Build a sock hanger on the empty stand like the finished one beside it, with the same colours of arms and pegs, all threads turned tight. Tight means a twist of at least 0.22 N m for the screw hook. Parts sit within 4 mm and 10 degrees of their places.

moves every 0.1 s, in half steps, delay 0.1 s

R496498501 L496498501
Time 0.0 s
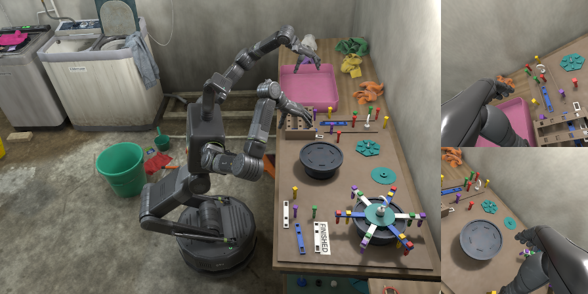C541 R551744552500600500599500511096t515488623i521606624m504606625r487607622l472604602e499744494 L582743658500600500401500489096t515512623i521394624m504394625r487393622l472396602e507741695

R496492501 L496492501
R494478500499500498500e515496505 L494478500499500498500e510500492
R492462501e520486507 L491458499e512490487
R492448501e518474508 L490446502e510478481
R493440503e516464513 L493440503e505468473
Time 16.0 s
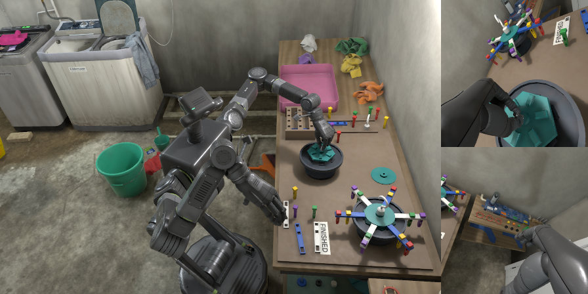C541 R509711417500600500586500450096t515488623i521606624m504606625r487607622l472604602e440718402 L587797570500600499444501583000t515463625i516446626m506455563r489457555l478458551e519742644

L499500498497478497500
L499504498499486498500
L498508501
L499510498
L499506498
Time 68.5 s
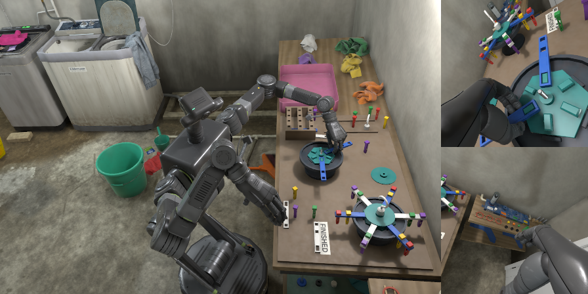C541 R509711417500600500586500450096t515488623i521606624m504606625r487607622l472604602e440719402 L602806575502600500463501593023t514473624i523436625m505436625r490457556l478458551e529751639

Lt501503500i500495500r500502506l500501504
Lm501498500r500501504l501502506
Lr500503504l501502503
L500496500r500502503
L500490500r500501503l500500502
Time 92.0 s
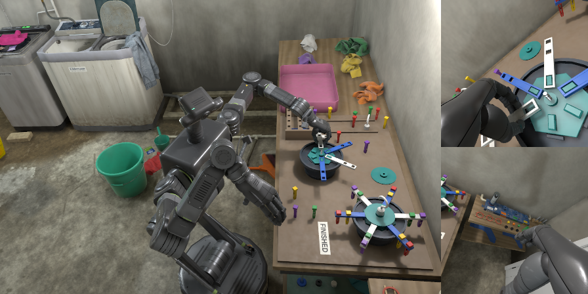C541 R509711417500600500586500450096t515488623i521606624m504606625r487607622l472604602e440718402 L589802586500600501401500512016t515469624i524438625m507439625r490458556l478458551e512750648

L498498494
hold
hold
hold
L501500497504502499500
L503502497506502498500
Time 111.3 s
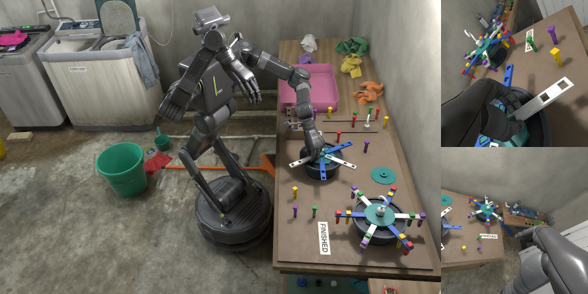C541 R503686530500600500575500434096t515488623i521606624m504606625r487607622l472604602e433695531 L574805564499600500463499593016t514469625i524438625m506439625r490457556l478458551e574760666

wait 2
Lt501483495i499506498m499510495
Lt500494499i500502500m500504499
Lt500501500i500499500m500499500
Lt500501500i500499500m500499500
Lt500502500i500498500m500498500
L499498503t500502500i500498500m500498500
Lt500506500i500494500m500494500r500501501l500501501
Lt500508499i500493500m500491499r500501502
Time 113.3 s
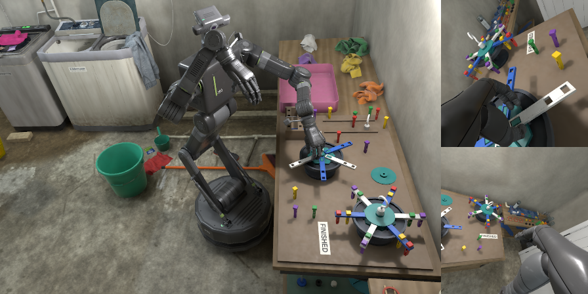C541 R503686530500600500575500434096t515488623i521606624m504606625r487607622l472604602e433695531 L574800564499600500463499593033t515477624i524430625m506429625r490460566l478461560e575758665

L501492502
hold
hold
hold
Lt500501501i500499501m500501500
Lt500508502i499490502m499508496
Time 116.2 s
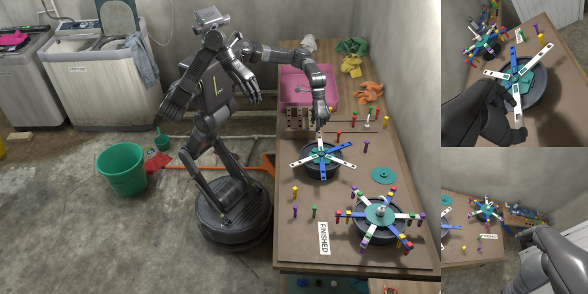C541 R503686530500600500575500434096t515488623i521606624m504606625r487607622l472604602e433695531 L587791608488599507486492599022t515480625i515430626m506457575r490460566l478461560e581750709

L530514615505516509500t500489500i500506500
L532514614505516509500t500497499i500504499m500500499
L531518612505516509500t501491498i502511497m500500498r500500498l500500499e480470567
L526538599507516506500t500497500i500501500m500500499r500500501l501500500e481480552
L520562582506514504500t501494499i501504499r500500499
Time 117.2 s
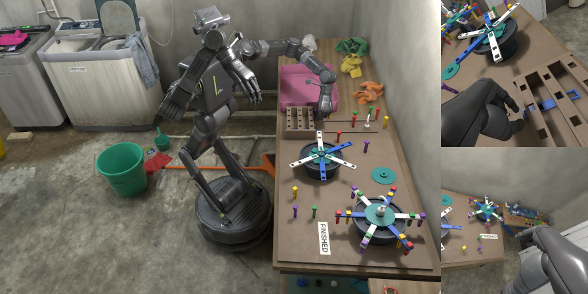C541 R503686531500600500575500434096t515488623i521606624m504606625r487607622l472604602e433695531 L597814647480597516506485599004t515468625i515440626m506457574r490460566l479461560e573748728

L497542499
L498522501
L498512501
hold
L497498499500502500500
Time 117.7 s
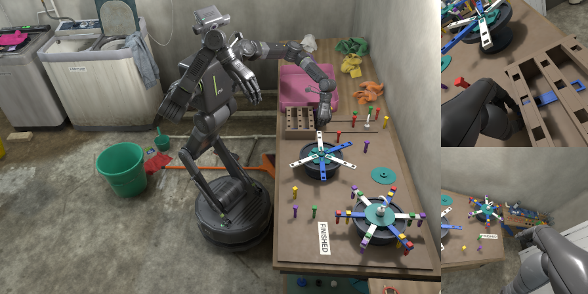C541 R503686531500600500575500434096t515488623i521606624m504606625r487607622l472604602e433695531 L597825647480597516506485599004t515467625i515440626m506457574r490460566l479461560e573753726

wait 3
L498498501
hold
L497498499
hold
L497498499
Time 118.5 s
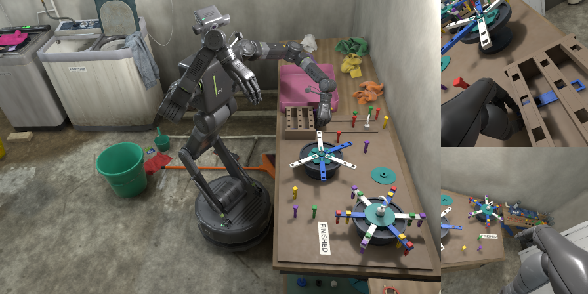C541 R503686531500600500575500434096t515488623i521606624m504606625r487607622l472604602e433695531 L597825646480597516507485599004t515467625i515440626m506457574r490460566l479461560e573753726

hold
hold
L498502501
L497504499501500497500
L497506499
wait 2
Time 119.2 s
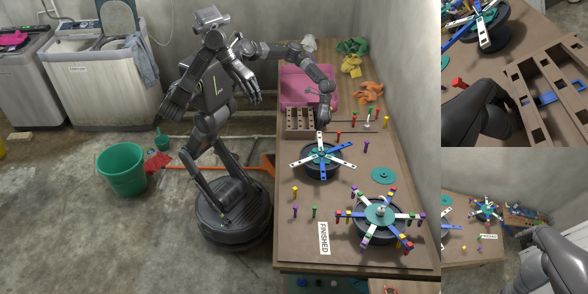C541 R503686531500600500575500434096t515488623i521606624m504606625r487607622l472604602e433695531 L597826646481597516506485599004t515467625i515440626m506457574r490460566l479461560e573753726

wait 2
L500500500
L500502500
L498504501
L498506501
L498506501
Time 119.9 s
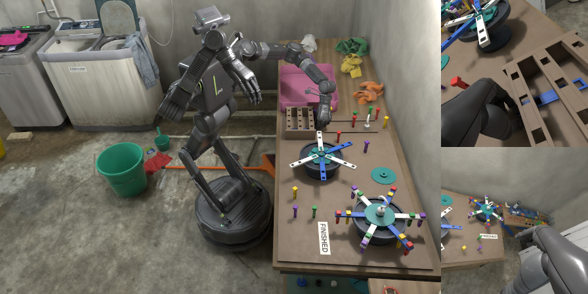C541 R503686531500600500575500434096t515488623i521606624m504606625r487607622l472604602e433695531 L597827646481597516506485599004t515467625i516440626m506457574r490460566l479461560e573754725

hold
L500506504i499498500
L512506508i499497500
L526506512
L535504513i499496501
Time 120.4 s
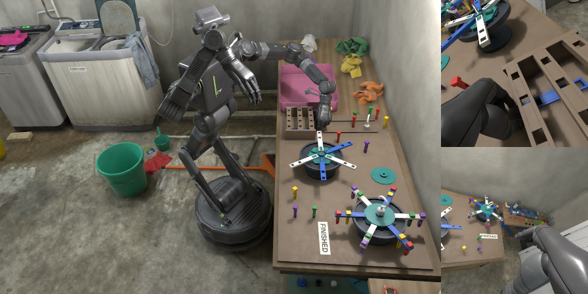C541 R503686531500600500575500434096t515488623i521606624m504606625r487607622l472604602e433695531 L599827646482597516506485599003t515467625i516442624m506457574r490460566l479461560e573754724

L537504512i499495502
L537504512i499494502
L537504512i499494502
L537504512i499493502
L537504512
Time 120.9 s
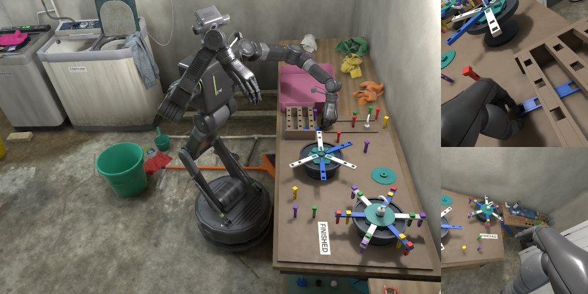C541 R503686531500600500575500434096t515488623i521606624m504606625r487607622l472604602e433695531 L607827649481597516506485599003t515467625i516441625m506457574r490460566l479461560e574755721

L537506514
L537506514
L535506513i498494501
L530506512
L522506509e505500485
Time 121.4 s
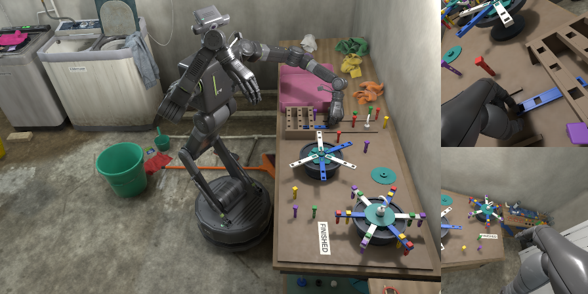C541 R503686531500600500575500434096t515488623i521606624m504606625r487607622l472604602e433695531 L616827651481597516506485599004t515467625i516439626m506457574r490460566l479461560e576756717

L513508506e505498490
L506508504i499495500
L502506506
L500498504
L500490504
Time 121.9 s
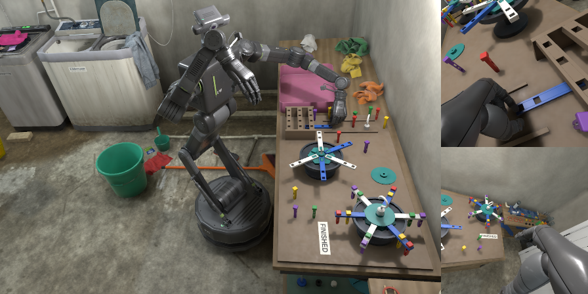C541 R503686530500600500575500434096t515488623i521606624m504606625r487607622l472604602e433695531 L619827652481597516507485599005t515467625i515439625m506456574r490460566l479461560e576756715

L501488502i499497501
L500488500500498500500i500502500
L497490499i500504500
L496492500
Li500503500
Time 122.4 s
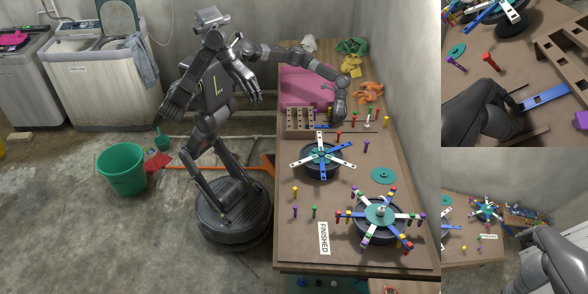C541 R503686531500600500575500434096t515488623i521606624m504606625r487607622l472604602e433695531 L619825652481597516506485599006t515467625i515436626m506457574r490460566l479461560e576755716

L498496501
hold
hold
hold
L498472501
L498444501
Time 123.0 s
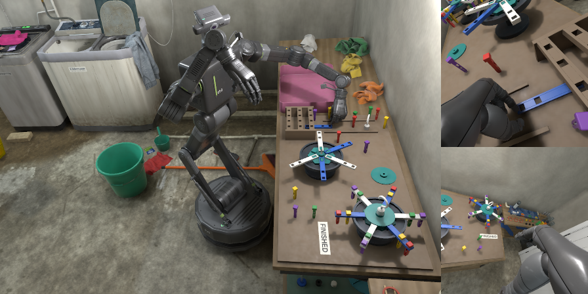C541 R503686531500600500575500434096t515488623i521606624m504606625r487607622l472604602e433695531 L619825652481597516506485599004t515467625i515439626m506457574r490460566l479461560e576755717

L498426501
L498430501
L498446501
L497462499
L497480499
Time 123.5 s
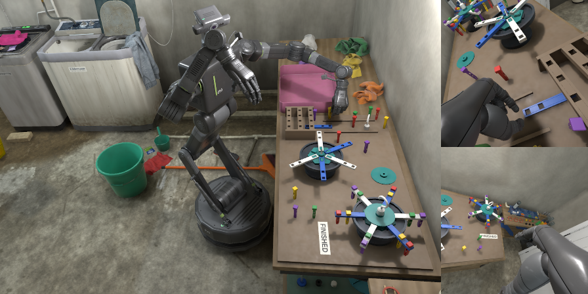C541 R503686531500600500575500434096t515488623i521606624m504606625r487607622l472604602e433695531 L619809652481597516506485599004t515467625i515439626m506457574r490460566l479461560e577749720

L498488501
hold
hold
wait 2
Lt500505501i500493501m500500504
Lt500518502i500481502m499498519
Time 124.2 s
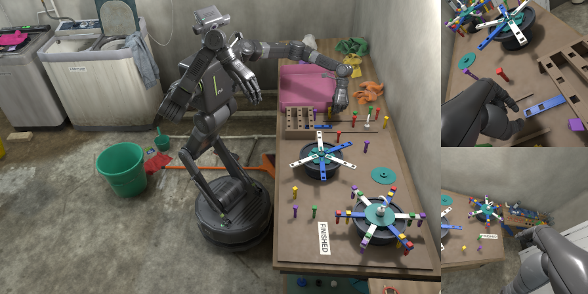C541 R503686531500600500575500434096t515488623i521606624m504606625r487607622l472604602e433695531 L619808652481597516506485599004t515467625i515439626m506457574r490460566l479461560e577748720

Lt500532501i504468501m498478542
Lt501535498i505468498m498448545
Lt501526497i507475497m500441530
Lt500517497i505485497m502458509
Lm502481500
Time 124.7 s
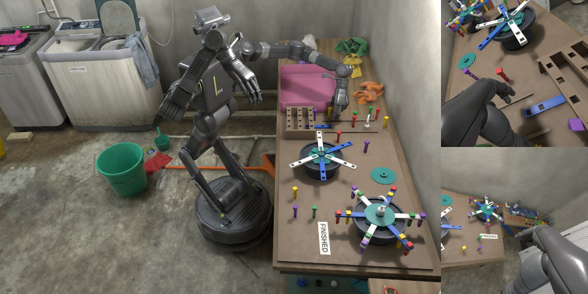C541 R503686531500600500575500434096t515488623i521606624m504606625r487607622l472604602e433695531 L619808652481597516506485599096t515509624i522396625m505399626r490460566l479461560e577748720

hold
L496496500t500496501i501504501m500503500
L485488499496502495500t500490502i501510501m500510500
L474482499493504492500t500486501i500512501m500511500
L457484499488508485500t500487500i500511500m500511500
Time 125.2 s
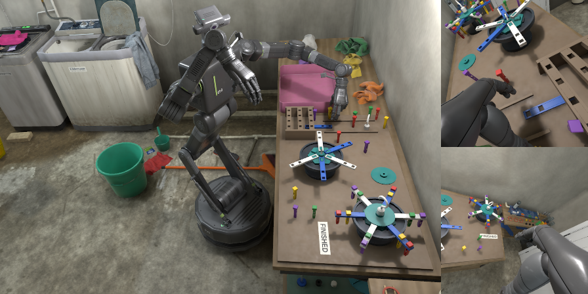C541 R504686530500600500575500434096t515488623i521606624m504606625r487607622l472604602e433695531 L618807652483597515506486599089t515505625i524402626m506401625r490460566l479461560e577748721

L442492498483510483500t500490500i500510500m500512500
L435502497480510480500t500490500i500510500m500512500
L438510495480508482500t500487500i500510500m500512500
L456524497487506488500t500488500i500511500m500512500
L476538498493504494500t500490500i500511500m500512500
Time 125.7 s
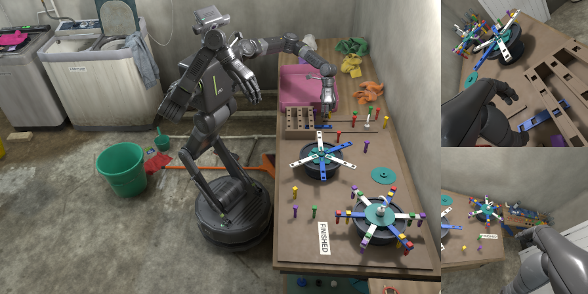C541 R503686531500600500575500434096t515488623i521606624m504606625r487607622l472604602e433695531 L604808651500600501513499599049t515485625i524420626m506421626r490460566l479461560e570743737

L491546499t500501500i500501500m500501500e500508496
L497546499t501493499i500504499m500504499r500500499l500500499
L500540500t500498500i500504500m500503500r499500500l499500500
L498534501t500496500i500505500r500500501
L498522501t500495499m500503499r500501500l500501500
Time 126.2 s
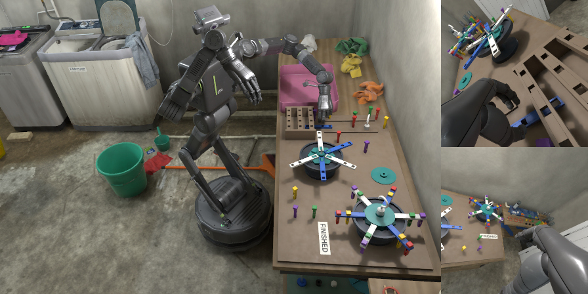C541 R503686531500600500575500434096t515488623i521606624m504606625r487607622l472604602e433695531 L603818650500600500514500599035t515478624i524428626m506428625r490460566l478461559e570745736

L498516501t501486497i499507498m500507498r500500497l501500498
L497510499t500499500i500500499m501500500r500500499l501500500
L499506498t500504501i500499500r500500501
Lm500496501r500500502
L498502501
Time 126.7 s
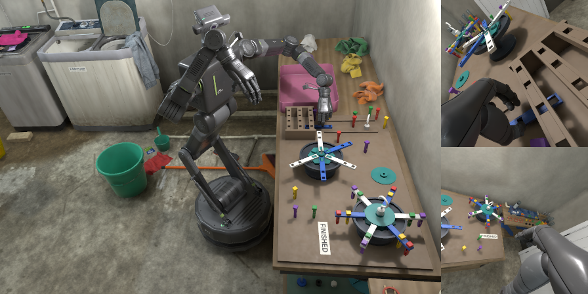C541 R503686531500600500575500434096t515488623i521606624m504606625r487607622l472604602e433695531 L603822650500600500514500599031t515476624i523430625m507430625r490460566l479461559e570748734

hold
hold
hold
L500514500
L500532500500498500500
L497536499
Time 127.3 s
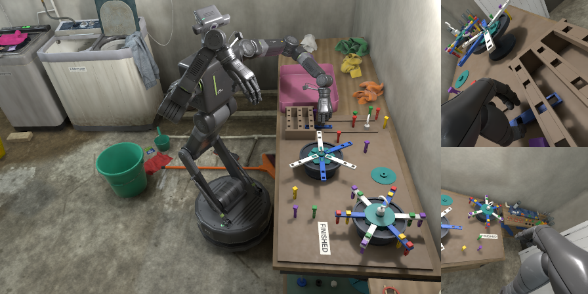C541 R503686531500600500575500434096t515488623i521606624m504606625r487607622l472604602e433695531 L603823650500600500514500599033t515477624i523429625m506429625r490460566l479461559e570748734

L497526499
L498514501
L498506501
hold
hold
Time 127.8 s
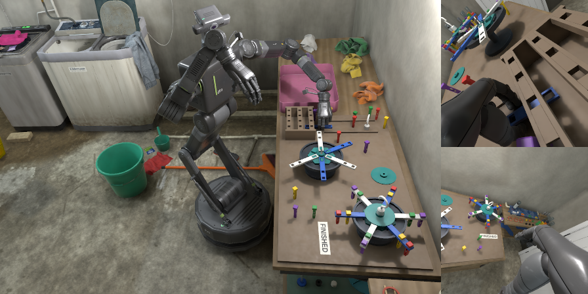C541 R503686531500600500575500434096t515488623i521606624m504606625r487607622l472604602e433695531 L603830650500600500513500599033t515477624i523429625m506429625r490460566l479461559e570751733

hold
Lt500494500i500504500m500505500
hold
Li500505500m500505500
Lt500495500i500505500m500505500
Lt500496500i500505500m500505500
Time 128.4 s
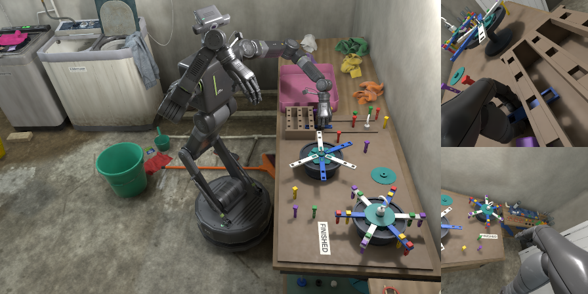C541 R503686531500600500575500434096t515488623i521606624m504606625r487607622l472604602e433695531 L603830650500600500513500599023t515472624i523434625m506434625r490460566l479461559e570751733

Lt500496500i500505500m500505500
Lt500497499i500501499m500501499
Lt501488496i499504498m500504497r500499498l500500498
Lt502480493i499508497m500508496r500500497
Lt502479492i499510497m500510496l501500497
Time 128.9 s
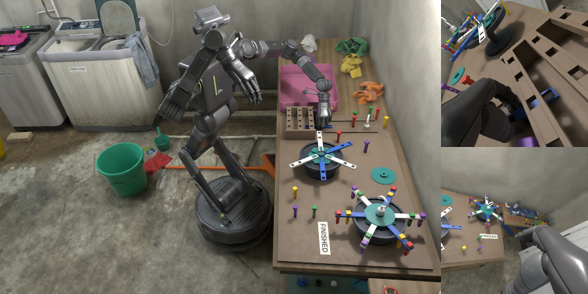C541 R503686531500600500575500434096t515488623i521606624m504606625r487607622l472604602e433695531 L603830650500600500513500599017t516469624i523437625m506437625r490460564l479461558e570751733

L508496499t501481493r500500497
L525492497m499510496r500500497l501499497
L545490494r500500497
L557492492i498510497r500500497l500500498
L557484492r500500497l500500498
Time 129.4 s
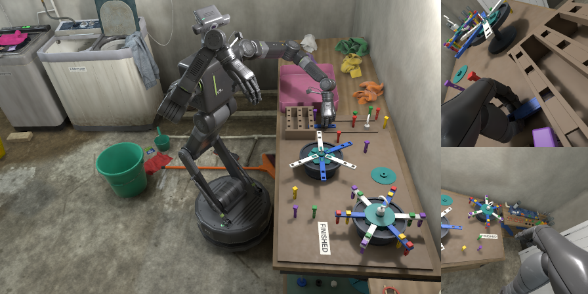C541 R503686531500600500575500434096t515488623i521606624m504606625r487607622l472604602e433695531 L609829650500600500513500599016t515468624i524437625m506437625r490460561l479460555e571753730

L545462494
L526430496
L506400500t502481494r500499498l500499498
L488392492502490499500
L474400476502470499500e499448532
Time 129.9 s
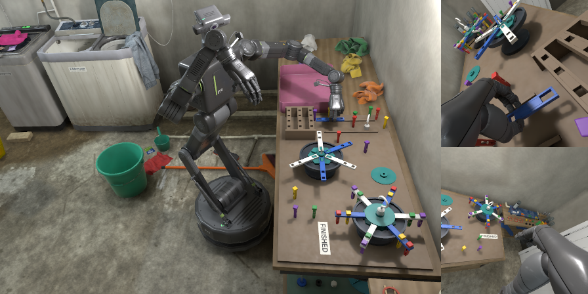C541 R503686531500600500575500434096t515488623i521606624m504606625r487607622l472604602e433695531 L617812648500600500511500599016t515468624i524437625m506437625r490459557l479459552e573748729

L464422460500452500500r499499499l500499499
L456448452500442500500
L453462449498438501500
L452470445499436503500r500498499
L454472447498436501500
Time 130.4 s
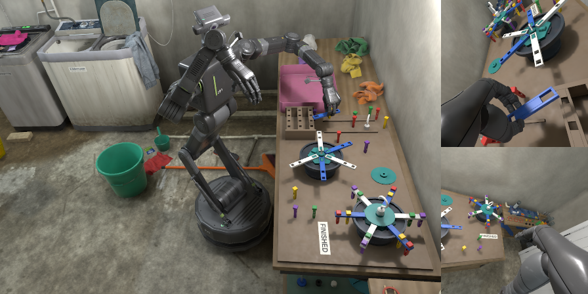C541 R503686531500600500575500434096t515488623i521606624m504606625r487607622l472604602e434695531 L607798637500600501465499594016t515468624i524437625m506437625r490458556l478458551e573742732

L455478442500432500500
L452484441500428500500
L452490439500426500500
L451492437499424498500
L451494437499424498500
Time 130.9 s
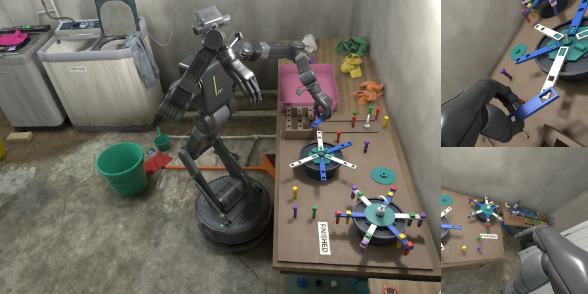C541 R503686531500600500575500434096t515488623i521606624m504606625r487607622l472604602e434695531 L597795624499600501422499562016t515468624i524437625m506437625r490457556l478458551e577749721

L449494438500424500500
L450496440500426500500
L450496440500426500500
L452496445501434502500e496494369
L456496452503442501500e515426387
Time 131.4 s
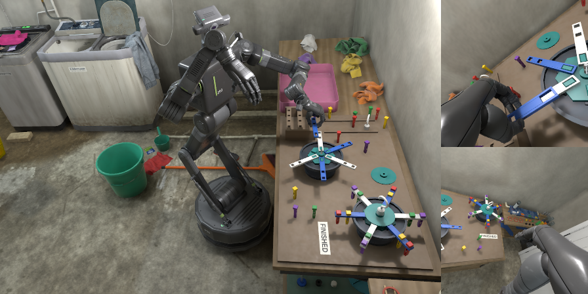C541 R503686530500600500575500434096t515488623i521606624m504606625r487607622l472604602e434695531 L584794608499600499400500503016t515468624i524437625m506437625r490457556l478458551e578762688

L463496458502444499500e521388396
L462496455500438500500e505382387
L457496448500430500500e482398379
L453492443500426500500e460420376
L451498444500428500500e448450389
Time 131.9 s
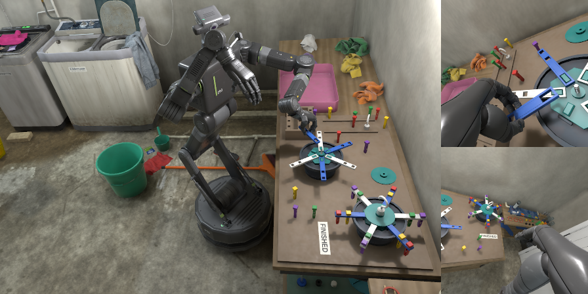C541 R503687530500600500575500434096t515488623i521606624m504606625r487607622l472604602e433695531 L573794594500600500416500446016t515468624i524437625m506437625r490457556l478458551e576737653

L456512450498436501500e447478409
L465530464499450503500e453504432
L482534481499472503500e468510461
L494532496e484500480
L500522504e495492491
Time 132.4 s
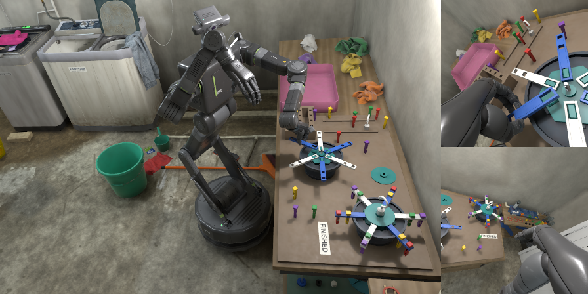C541 R503686530500600500575500434096t515488623i521606624m504606625r487607622l472604602e434695531 L566799585499600500440500420016t515468624i524437625m506437625r490457556l478458551e567735639

L500510504e497492493
L499500503500500500500
hold
hold
hold
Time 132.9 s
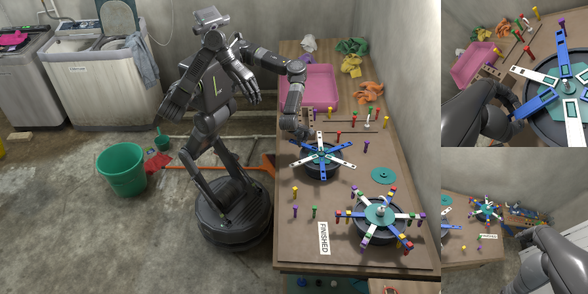C541 R503686530500600500575500434096t515488623i521606624m504606625r487607622l472604602e433695531 L566801585499600500440500420016t515468624i524437625m506437625r490457556l478458551e566733638

hold
hold
hold
L502498506
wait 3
L499500503499500498500
L499502503
